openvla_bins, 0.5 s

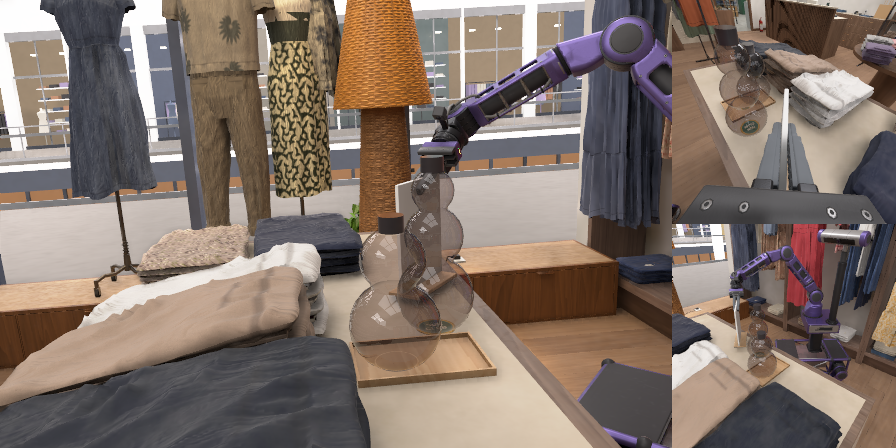R 163 -72 1108, -50 66 -56, -79 -8 61, 8. Camera 401, -6 -97 -22

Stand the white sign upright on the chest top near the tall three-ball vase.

128 133 129 128 128 128 0
